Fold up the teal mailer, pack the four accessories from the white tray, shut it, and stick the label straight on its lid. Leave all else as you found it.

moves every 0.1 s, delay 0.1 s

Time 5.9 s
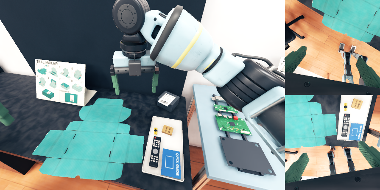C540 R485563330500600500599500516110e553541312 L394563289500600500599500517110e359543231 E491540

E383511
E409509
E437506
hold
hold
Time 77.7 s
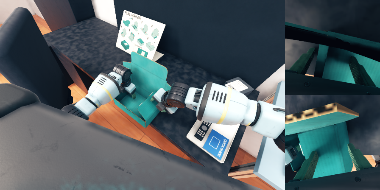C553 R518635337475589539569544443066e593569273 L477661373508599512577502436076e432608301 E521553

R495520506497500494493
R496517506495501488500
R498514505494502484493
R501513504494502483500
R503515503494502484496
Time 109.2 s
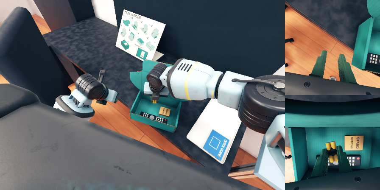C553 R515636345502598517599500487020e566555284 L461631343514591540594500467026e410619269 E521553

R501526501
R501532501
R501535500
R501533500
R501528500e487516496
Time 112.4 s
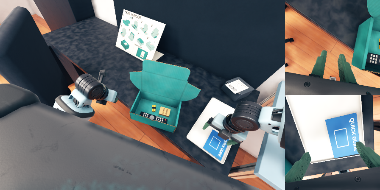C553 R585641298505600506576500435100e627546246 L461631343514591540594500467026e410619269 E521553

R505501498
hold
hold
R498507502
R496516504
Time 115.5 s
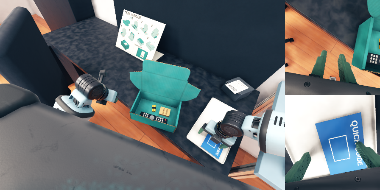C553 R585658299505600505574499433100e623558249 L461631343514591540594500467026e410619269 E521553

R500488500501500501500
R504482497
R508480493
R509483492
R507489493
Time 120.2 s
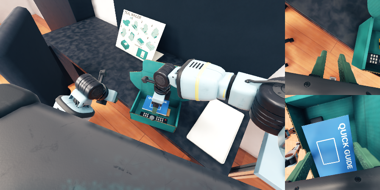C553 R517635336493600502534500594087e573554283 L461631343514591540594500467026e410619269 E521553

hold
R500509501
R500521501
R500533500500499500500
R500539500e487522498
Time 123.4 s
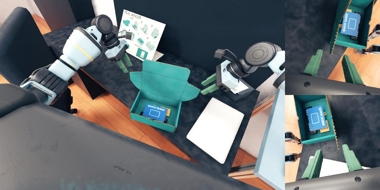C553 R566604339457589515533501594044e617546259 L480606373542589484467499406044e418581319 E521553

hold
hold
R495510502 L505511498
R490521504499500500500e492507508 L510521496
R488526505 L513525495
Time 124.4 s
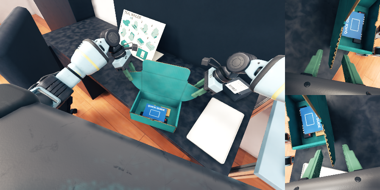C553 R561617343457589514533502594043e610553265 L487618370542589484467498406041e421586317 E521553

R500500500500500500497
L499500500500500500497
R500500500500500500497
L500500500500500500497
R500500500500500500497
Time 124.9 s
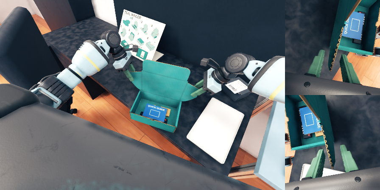C553 R561618344457589514533502594035e610553265 L487619370542589483467498406035e421587317 E521553

L500500500500500500497
R500500500500500500497
L500500500500500500497
R500500500500500500497
L500500500500500500497
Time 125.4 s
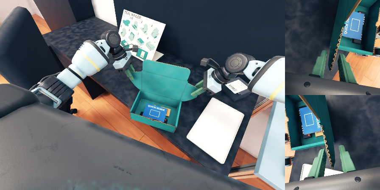C553 R561618344457589514533502594029e610553265 L487619370542589484467498406026e421587317 E521553

R500500500500500500497
L500500500500500500497
R500500500500500500497
L500500500500500500497
R500500500500500500497
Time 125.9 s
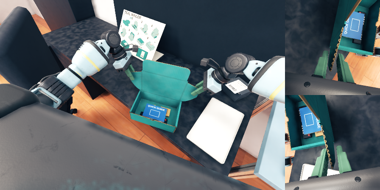C553 R561618344457589514533502594020e610553265 L487619370542589484467498406020e421587317 E521553

L500500500500500500497
R500500500500500500497
L500500500500500500497
R500500500500500500497
L500500500500500500497
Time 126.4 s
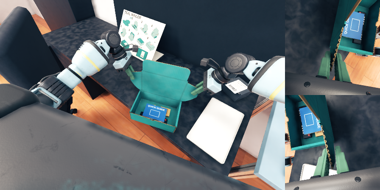C553 R561618344457589514533502594014e610553265 L487619370542589484467498406011e421587317 E521553

R500500500500500500497
L500500500500500500497
R500500500500500500497
hold
hold
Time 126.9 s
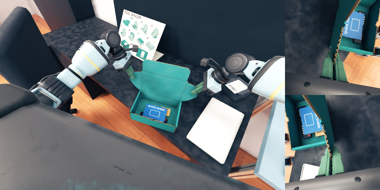C553 R561618344457589514533502594003e610553265 L487619370542589484467498405003e421587317 E521553

R500500500 L500500500500499500500
R499500498501506500500 L500499498500494500507
R498500495501513500507 L499499495501488500500
R496500493502519499500e513488489 L499500491501480499500
R494500491502524499500e512483490 L499500489500475499500
R493500491502527500500e509483492 L500500489500474499500
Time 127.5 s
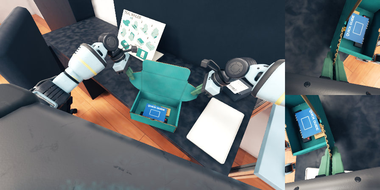C553 R560618342461589522549500587003e614551262 L486619368545589493485500401003e416590313 E521553

R492500492501527500500e504484496 L501500489500473499500
R491500493501526500500e501491499 L502500489500473499500
R491501493501526500500e500502500 L502500489500473499500
R490501494502527500500 L504501489500473499500
R490501495502528500500 L505500490500473499500
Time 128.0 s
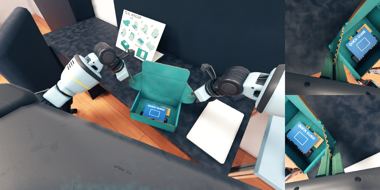C553 R556618337477588541585498552003e617545259 L487619362543588519536502407003e409597304 E521553

R489501496502528501500 L505500491500473498500
R489502498502528501500 L506501491500472498500
R489502499502528500500e482508516 L507501492500472498500
R489501499502527500500e479507518 L508500493500473497500
R489502499504527500500e479510517 L508501492502473496500
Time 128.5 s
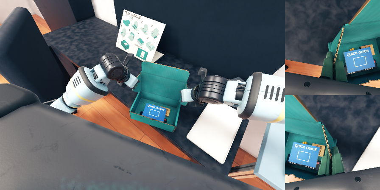C553 R550618335501586550600498501003e610549265 L490620357529587540578503437003e414605299 E521553

R489504497507526500500e478513515 L507503490505474495500
R489506495511524499500e477516513 L506505489508476493500
R489508493515522498500e477520512 L504507488512478491500
R491513489520515496500e480524508 L500511486518485489500
R493517485524506493500e483527504 L496514484523494489500
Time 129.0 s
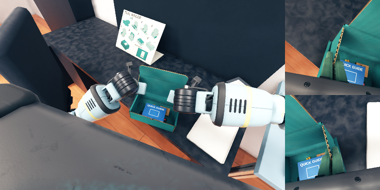C553 R544620333526577558590503456003e598556273 L493622352514577562598498480003e422614290 E521553

R494520484525502492500e481529502 L494517484525498489500
R495522485525502492500e477533501 L495519486525498489500
R496519488522502493500e478530500 L496516490521498491500
R498516492516502495500 L498513493516499494500
R500510496509501498500 L499508496509500496500
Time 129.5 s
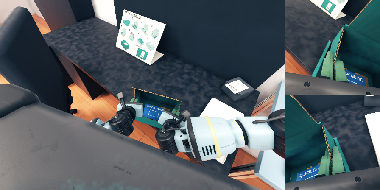C553 R541629326538539584588513454003e588572274 L491631344520540589598487483003e409620266 E521553

R501505498
hold
hold
R501502500499501500513
hold
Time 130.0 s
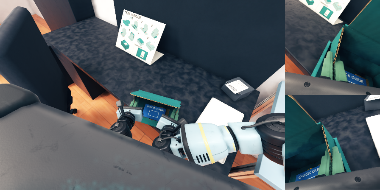C553 R540631325539531586588515455003e585575274 L491633343522532592597485482003e408620262 E521553

hold
R501501500500500500500
R499499496500499499500
R495495485499498498500
R491492477499497498500e498499501
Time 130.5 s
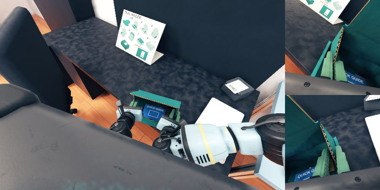C553 R540631323539531586588514455016e585575273 L491633343522532592597485482003e408620263 E521553

R490491474499497497500e496499502
R488488474498494494528e495495504
R485480477496487487500e494483509
R483474482494480480500e494468514
R483476485491474475500e500465511
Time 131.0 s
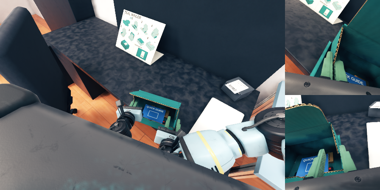C553 R533623310529531591595498470038e584572276 L491633343522532592597485482003e408620263 E521553

R484478487490470472500e514470503
R486477491490469470500e525473496
R487475497491468470500e527465495
R488474503491468471500
R490475507490468471500
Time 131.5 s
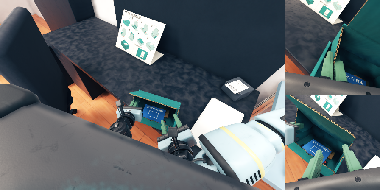C553 R525610305495541591580447529044e591553277 L491633343522532592597485482003e408620262 E521553

R492476511490468471500e501415489
R495479512491472474500e493421485
R497482511493480481500
R498488507495488489500
R499492504
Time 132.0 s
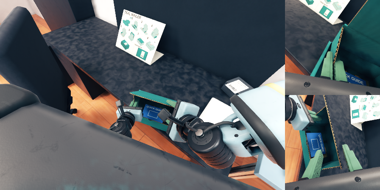C553 R522598310477561576526429566044e591514272 L491633343522532592597485482003e408620262 E521553

R500498501
R500500500500500500500
hold
R499503503 L500500500500500500490
R496508511499501500500
R493512517499502501500
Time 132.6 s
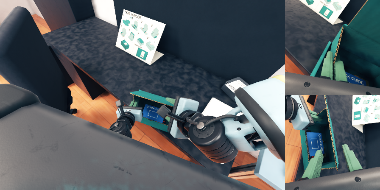C553 R521598311476562574523429567044e591510270 L491633343522532592597485482003e408620262 E521553

R492514519499502501500
R493513518498502500500
R494510514
R496506509499501501460
R499503504500500501460
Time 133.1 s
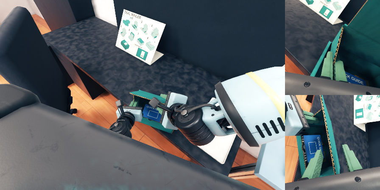C553 R518604320478564573526431568044e586516275 L491633343522532592597485482002e408620262 E521553

R500500501500500500460
R500500500500500500473
hold
hold
R500500500 L501501500500500500514
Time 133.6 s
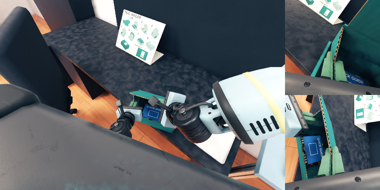C553 R517605321478564573526432568002e586517275 L491633343522532592597485482002e408620263 E521553

Re496497500
L500500500
hold
L498499496500501500500
L494494485501503501500
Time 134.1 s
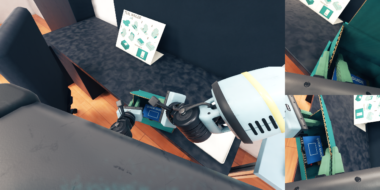C553 R517605322478564574527431568002e585517276 L491634343522532592597486482017e408620263 E521553

L491490476502505503500
L490490473501505503500e477491492
L485491481497504504500
L475494500489504506500
L467496515481504508500
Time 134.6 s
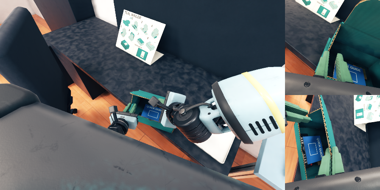C553 R517605322478564573526431568002e585517276 L486629332527534590596490475016e398616260 E521553

L467497521478503509500
L470497522478503509500e477466542
L471497524479503509540
L480499532477503510540e501478540
L494502540474503511540e524491546
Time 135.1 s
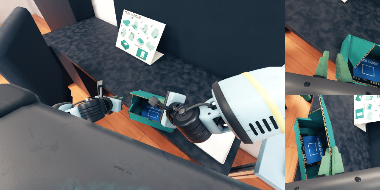C553 R517605321478564573527432568002e585517275 L468627343523568569596495472024e384599279 E521553

L506502542473504510540e541497551
L514503539474504510540
L518504535476503510536
L520501529479503508500
L520501524481503507500
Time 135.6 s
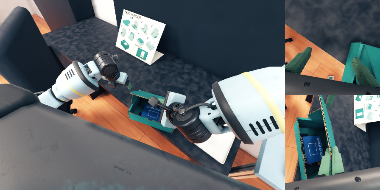C553 R517605321478564573527432568002e585517275 L471628364510596527595499468096e406595304 E521553

L521502521483502508500
L533502513485501507500
L546501503488501506500
L553501492493501504500
L555501485
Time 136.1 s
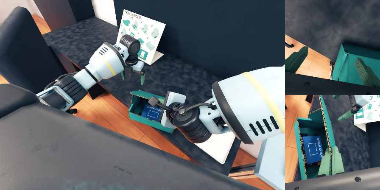C553 R517605321478564573527432568002e585516275 L488629373499600495594500465104e437586319 E521553

L554503481500500500500
L554504481
L548515483
L540527486
L524529490
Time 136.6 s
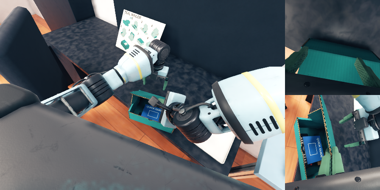C553 R517605321478564573527432568002e585516275 L517632364497600493593500464104e461584317 E521553

L508523496
L500519500
L500518500
L499512497
L497505494
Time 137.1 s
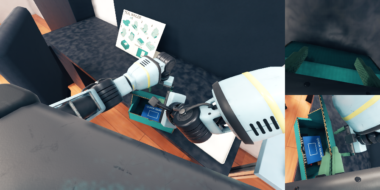C553 R517605321478564573527432568002e585516275 L523645361497600493593500464104e468586313 E521553

L497500495
hold
L499501499
hold
hold
R499501501505500497500
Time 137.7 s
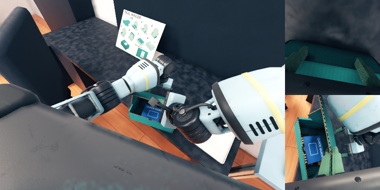C553 R517606321477564573526432568002e585517276 L522646359497600494593500464104e465588312 E521553

R497503501511499495500
R496506500517498493500e491530512
R496508499523498491500e495547513 Le499497502
R497509499525499490500e496557511
R498509500526499490500e495558507
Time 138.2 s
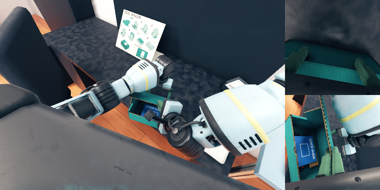C553 R516607320482546587519415549002e582529280 L522646359497600494594500465104e465588313 E521553

R499510500526499490500e494557503
R499510501526499490500e495554499
R500510503525499490500e495550495
R500510504525499490500e496546492
R501510505525500490500e497543489
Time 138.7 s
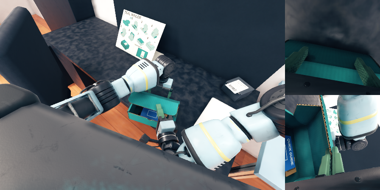C553 R516611320486502599502400503002e579559281 L522646359498600494594500465104e465588313 E521553

R501510505524500490500e497540487
R501509504520500492500e499532488
R501507504514500494500e501524490
R501504503508500496500e502513493
R501503502
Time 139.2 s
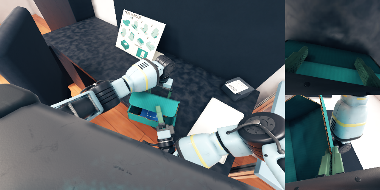C553 R516615322484464592487408462002e578579275 L522646359498600494594500465104e465588313 E521553

R501504501496500500500
R501506502492500501500e509501497
R501508503489500503500e515504493
R502511503486500504510e518506491
R502514505482500504507e520505489
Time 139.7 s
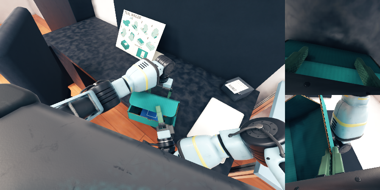C553 R516616322484466593489407464003e581581273 L522646360498600494594500465104e465588313 E521553

R502513505480500506505e521505488
R502510503480501507500e521504488
R502511502480501506504e519505487
R502512502480500506500e516501491
R502511501481500507504e512496496
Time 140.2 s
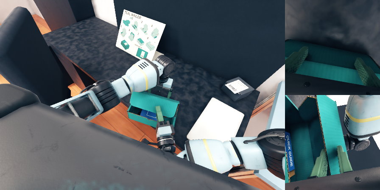C553 R517621323486495599499400495023e591584266 L522646360498600494594500465104e465588313 E521553

R502514501480501506500
R501510500481501506509
R501510500483500505500
R501507500488500504500
R501505500493501503500
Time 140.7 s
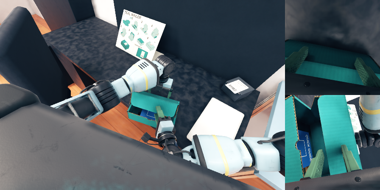C553 R517625322484524596509404526039e596581265 L522646359498600494594500465104e465588313 E521553

R501503501496501501500
hold
hold
R501504500495500502505
R501506499491500503512e503493501
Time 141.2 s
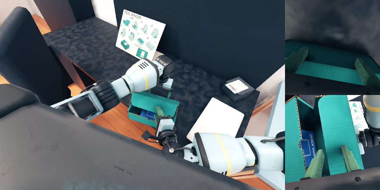C553 R516626322484530594511406531038e597581265 L522646359498600494594500465104e465588313 E521553

R500509498487500505500e504492502
R499513495484501506500e504494501
R498519492484501505500
R498522492486500504500
R498524492489500504500
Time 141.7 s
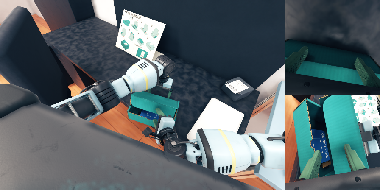C553 R515630319481548586519416551051e598579265 L522646360498600494594500465104e465588313 E521553

R499523494491501503500
R500519496493501502500
R501514498495501501500
R501509501e499498501
R502504502e499497502
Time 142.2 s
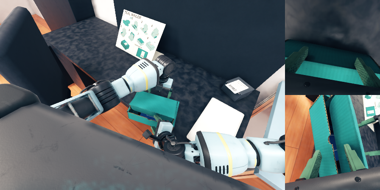C553 R514640315478558579522425562050e598582263 L522646360498600494594500465104e465588313 E521553

hold
hold
hold
R499497495
R498492486 L500498499
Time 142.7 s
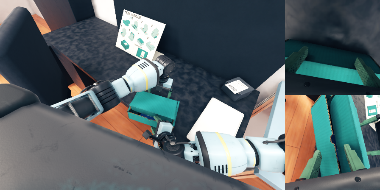C553 R514641315478558578522425562050e598582263 L522646360498600494594500465104e465588313 E521553

R507489478499500501500 L500490500500501500500
R520488475e523492487 L500479500502500499500
R533490478500500500500e531487482 L498469494504500498500
R539493482e536485476 L494466484505500498500
R541494484e536484472 L489474473505500498500
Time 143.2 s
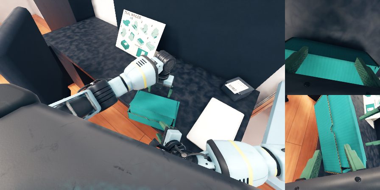C553 R522636304478559578523426563050e607579258 L522638358499600497593500465104e461588314 E521553

R541494486e535482469 L486482465505500498500e467517495
R541494486e534481465 L484488459505500498500e463510500
R541493486e531480462 L484489458505500498500e462500505
R534496487 L485500461505500498500e465497504
R524497491e517491470 L487511467504500498500e471497502
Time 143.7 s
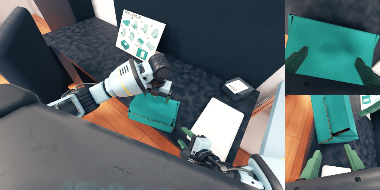C553 R545632296478559578523425563050e626569240 L515627339503600508593500464104e442594314 E521553

R513498496e509497481 L492518479502500499500e482501499
L497518492e493504497
L500518498e498505496
L500518500
L500517500
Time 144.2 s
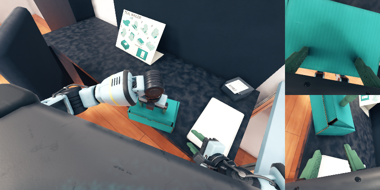C553 R551631294478559578523425563050e631566231 L511635330505599513593500464104e434595313 E521553

L500516500
L501514501
L501511501
hold
L500503500
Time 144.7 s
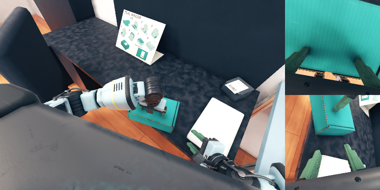C553 R551631294478559578523425563050e631566232 L511642330504599513594501465104e434597311 E521553

hold
hold
R510500509500504499485 L500493500499500499460
R522500519501508498500 L499481502498500499460
R534500530502511497500 L494469511499500500460
R542501538503514497500e500494505 L488466519498500501460
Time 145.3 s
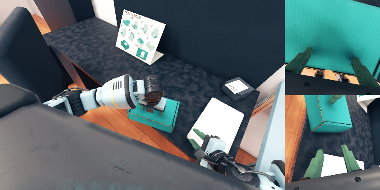C553 R556631297483559579525425561035e631566231 L511639331505599512594500465081e434596312 E521553

R546500541503516496500e498494509 L481474530498500501463
R546500541503517496500e496497510 L476486538498500501500
R546499541503517496500e495498512 L474491542498500501500
R546500539503516496500e493500515 L475493541498500501500
R546500539503516496500e492501516 L480495533498500501500
